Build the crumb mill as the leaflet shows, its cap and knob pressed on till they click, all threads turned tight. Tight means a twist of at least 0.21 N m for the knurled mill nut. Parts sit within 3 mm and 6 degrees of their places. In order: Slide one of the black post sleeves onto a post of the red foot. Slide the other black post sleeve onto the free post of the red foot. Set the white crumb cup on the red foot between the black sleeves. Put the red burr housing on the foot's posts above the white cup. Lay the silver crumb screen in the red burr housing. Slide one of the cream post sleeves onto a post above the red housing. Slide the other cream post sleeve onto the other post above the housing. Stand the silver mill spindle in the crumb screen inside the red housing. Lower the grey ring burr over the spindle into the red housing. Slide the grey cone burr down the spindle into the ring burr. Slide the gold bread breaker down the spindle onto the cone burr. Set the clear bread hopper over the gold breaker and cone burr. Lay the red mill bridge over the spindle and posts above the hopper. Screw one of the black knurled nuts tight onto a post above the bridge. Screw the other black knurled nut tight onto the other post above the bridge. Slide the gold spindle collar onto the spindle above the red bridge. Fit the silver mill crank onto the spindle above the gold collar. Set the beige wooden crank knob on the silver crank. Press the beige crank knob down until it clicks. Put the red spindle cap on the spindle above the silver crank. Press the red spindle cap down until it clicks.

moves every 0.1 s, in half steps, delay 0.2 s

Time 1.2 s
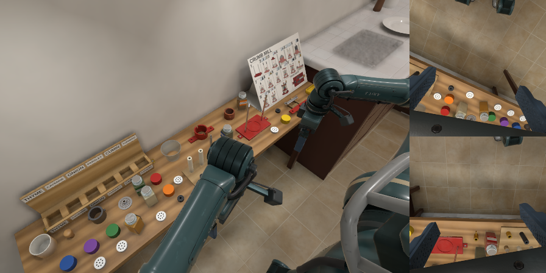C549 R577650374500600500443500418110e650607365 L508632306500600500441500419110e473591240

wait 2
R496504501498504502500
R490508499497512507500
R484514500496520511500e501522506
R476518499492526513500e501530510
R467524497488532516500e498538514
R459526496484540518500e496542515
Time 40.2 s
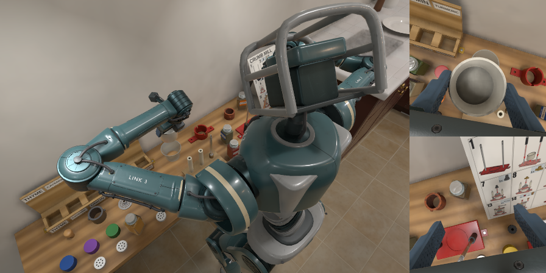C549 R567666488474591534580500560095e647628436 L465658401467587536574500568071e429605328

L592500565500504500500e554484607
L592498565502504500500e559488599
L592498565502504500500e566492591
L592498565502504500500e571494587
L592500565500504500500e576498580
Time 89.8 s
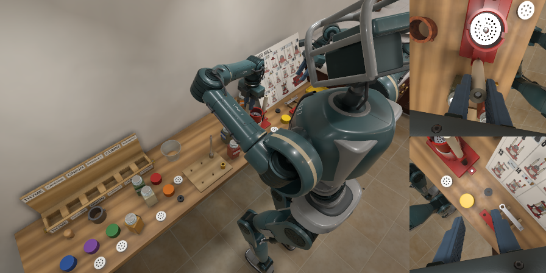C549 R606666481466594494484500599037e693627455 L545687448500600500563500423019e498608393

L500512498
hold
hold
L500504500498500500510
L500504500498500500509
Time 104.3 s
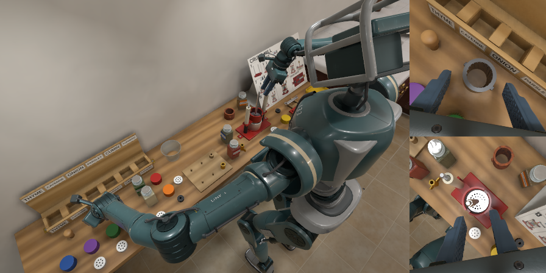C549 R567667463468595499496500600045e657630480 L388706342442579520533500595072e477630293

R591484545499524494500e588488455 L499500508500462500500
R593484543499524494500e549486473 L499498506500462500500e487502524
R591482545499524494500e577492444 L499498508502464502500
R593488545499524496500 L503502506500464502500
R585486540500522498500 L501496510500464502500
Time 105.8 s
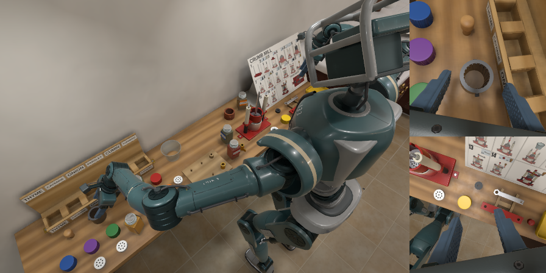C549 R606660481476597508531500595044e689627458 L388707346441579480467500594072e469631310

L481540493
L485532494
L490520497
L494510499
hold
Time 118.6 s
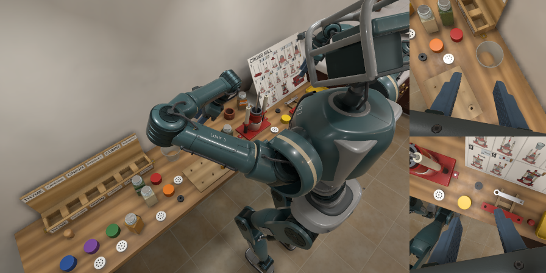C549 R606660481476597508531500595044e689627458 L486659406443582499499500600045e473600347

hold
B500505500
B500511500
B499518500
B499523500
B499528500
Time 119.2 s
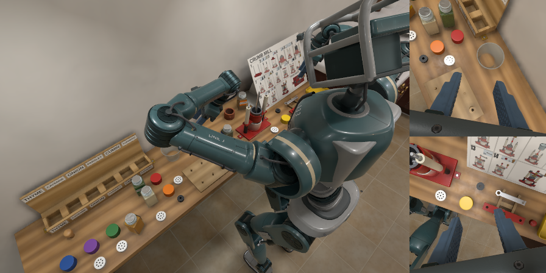C549 R603660479476597508531500595044e687627456 L483659404443582499499501600045e470600345

B500532500
B500535501
B499537501
B499537500
B499537500
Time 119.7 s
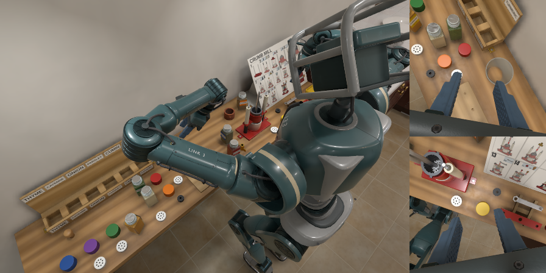C549 R589660467476597508531500595044e674627445 L469659391443582499499500600045e457600334

B499535500
B499533500
L500500500 B500529500
B500525500
B500519501
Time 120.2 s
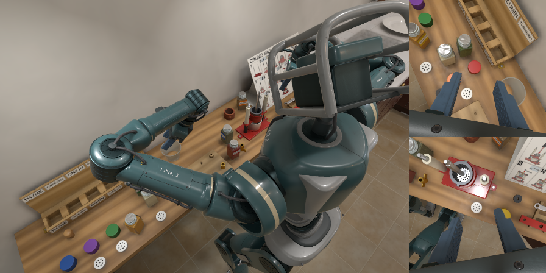C549 R577660456476597508531500595044e660627433 L456659381443582499499500600045e443600322

B499514500
B499508500
hold
hold
hold
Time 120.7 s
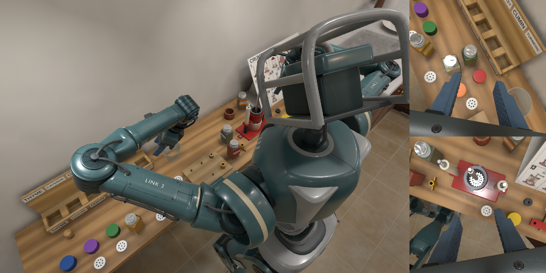C549 R572660452476597508530500595044e655627429 L451659376443582499499500600045e439600318

hold
hold
L480512477
L459524453
L438534434
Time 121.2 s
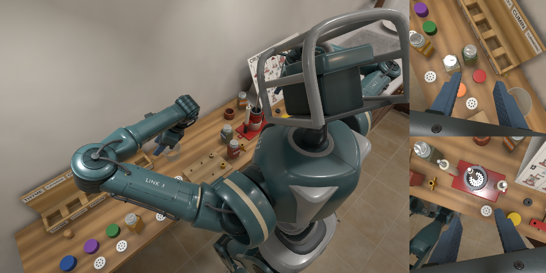C549 R572660452476597508530500595044e655627429 L449660374443582499499501600045e438601316

L431538425
L428540422
L430540419e505550382
L430540419e516552385
L428540422e526554389
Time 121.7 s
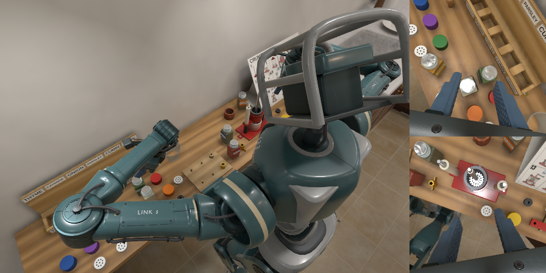C549 R572660452476597508530500595044e655627429 L431670354443582499499500600045e435613288

L428542422
L430540421
L430540419
L428540420
L428540422
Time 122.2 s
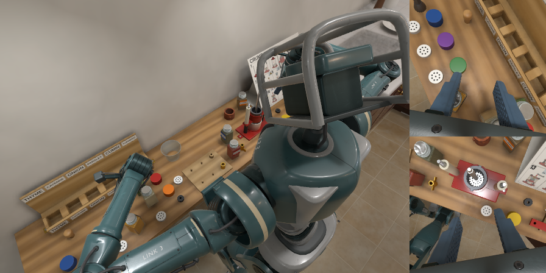C549 R572660452476597508530500595044e655628429 L414680336443582499499500600045e445628261

L428540422500498500500
L428540422
L428540422
L430540421
L430540421500500500500
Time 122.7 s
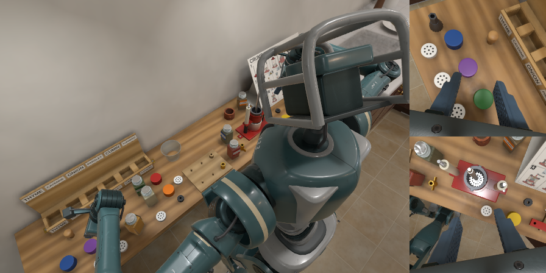C549 R572660452476597508530500595044e655628429 L393692314443582499498500600045e456636248

L430540421
L430540421
L430540421e502506500
L430538423e491496507
L440530436500500500500e484488512
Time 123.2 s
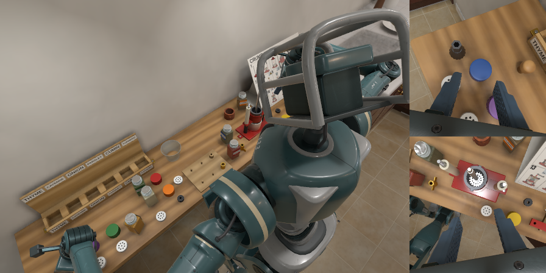C549 R572660452476597508530500595044e655627429 L376701295443582499498500600045e460637245

L457524452e484486512
L476512475
L491504491
hold
hold
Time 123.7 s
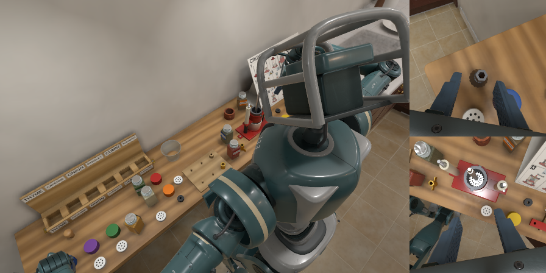C549 R572660452476597508530500595044e655627429 L366706285443582499498500600045e457635247

hold
hold
hold
L500502502
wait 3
L498504500500508500500
L496508501500518500500
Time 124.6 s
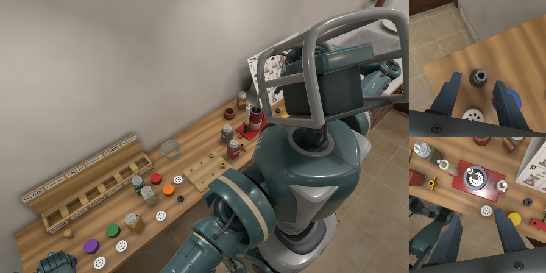C549 R572660452476597508530500595044e655627429 L366707285443582499498500600045e457635247

L494510501500522500500e502492498
L494510503500524500500e494490503
L494512503500524500500e496494503
L495512505500524500500
L494512503500524500500
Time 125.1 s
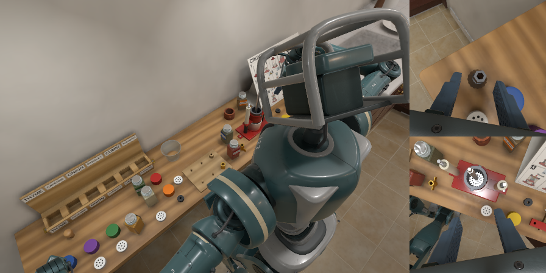C549 R572660452476597508530500595044e655627429 L365709285444582508514500599045e457634247

L495512505500522500500
L490524503500518500500
L486534504500512500500
L484534504500506500500
L488526504
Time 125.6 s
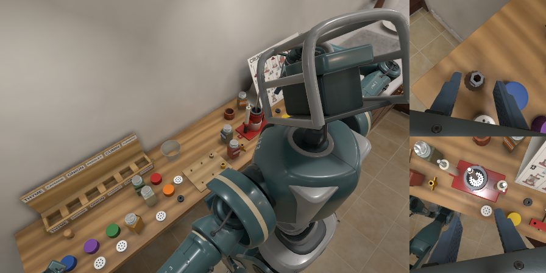C549 R572660452476597508530500595044e655627429 L362715286446582519533500594045e453633251

L494516501
L498506500
hold
L500498502500500500467
hold
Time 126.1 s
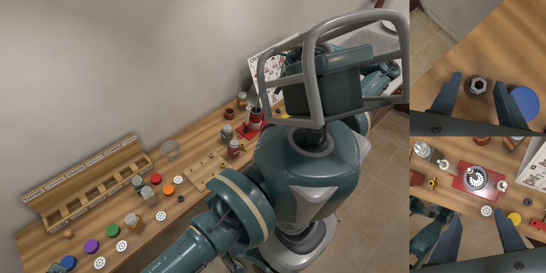C549 R572660452476597508530500595044e655627429 L360718287446582519534500594045e450633254

L500500500
hold
hold
hold
hold
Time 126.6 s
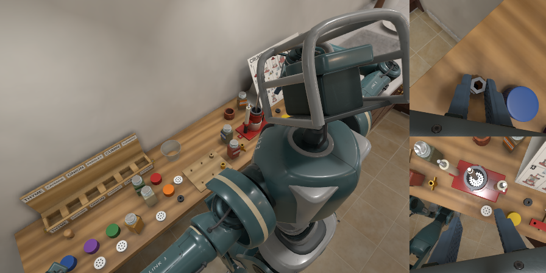C549 R572660452476597508530500595044e655627429 L360718287446582519534500594018e450633254

L500500500500500500493
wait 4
L509470507500502500500e514494482
Re502496498 L518438516500504500500e531490465
L528412524500504500500
L537402529500506500500
L537396533500508502500
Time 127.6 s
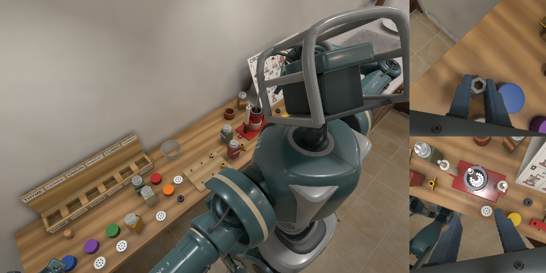C549 R572660452476597508530500595044e655627429 L365705291447582520536500593018e455631249

L539396535502508500500
L544402540502508500500
L549408547500508500500e524506482
L557422558500508500500e515508490
L565436569502508500500
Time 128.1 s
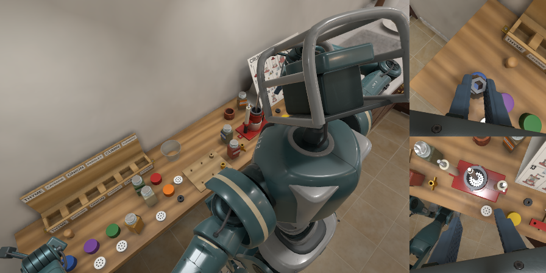C549 R572660452476597508530500595044e655627429 L377680301448582524543501590018e465631241

L572456578502508500500
L575472584500510498500
L575482586500510498500
L575484586500508500500e478502517
L577486586500508500500e471504522
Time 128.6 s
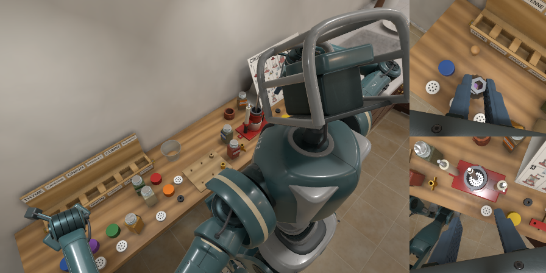C549 R572660452476597508530500595044e655627429 L396671321450582528549500587018e464631241

L577486588502508500500
L575488586500508500500
L575488586500508500500
L575486586500508500500
L577486586500508500500
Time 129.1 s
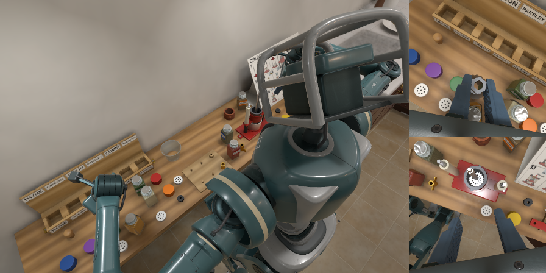C549 R572660452476597508530500595044e655627429 L416667343452582531555501583018e454630250

L577486586500506500500
L577486586502506500500
L577486586502508500500
L577486584500508500500e451480610
L581486581500508500500e460472617
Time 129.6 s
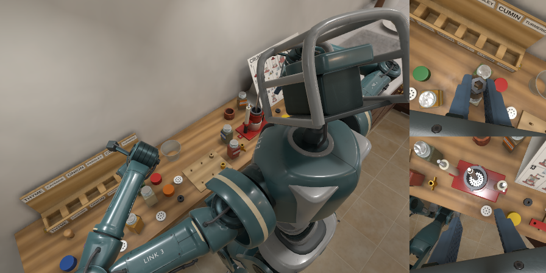C549 R572660452476597508530500595044e655627429 L435664363454582534560500580018e439627272

L586486576500508500500e471468619
L591486572500508498500e484466624
L595486567500508498500e494466624
L596486563502508500500e506468624
L598486561502508500500
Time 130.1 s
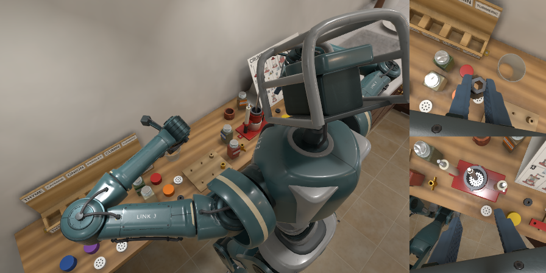C549 R572660452476597508530500595044e655628429 L460661384457583537566500575018e432619304

L599486558500508500500
L599486558500508500500
L599486558502508500500
L599486558502508500500e557466603
L599486558500508500500e566462595
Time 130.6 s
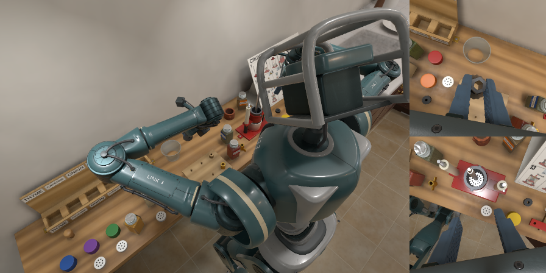C549 R572660452476597508530500595044e655627429 L486657399460582540571500571018e441613336

L599486558500508500500e573466588
L599486558500508498500e580458575
L599486558502508498500e584460567
L599484556502508500500e584476563
L597486555502508500500e583490559
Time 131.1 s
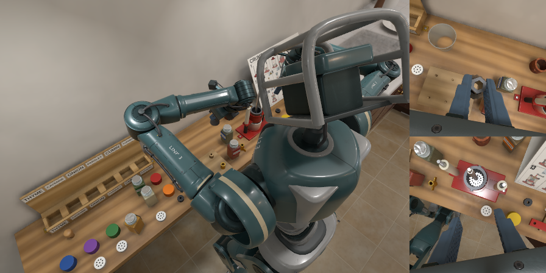C549 R572660452476597508530500595044e655627429 L512654413463583542575500566018e461602359

L580488547500508500500
L560490536
L533494519
L511498508502502500500
hold
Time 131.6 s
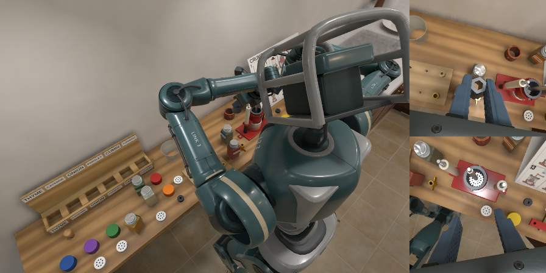C549 R572660452476597508530500595044e655627429 L528652422464583544578500563018e478601369

L498500498
hold
B500497500
L500498500 B500491500
B500485500
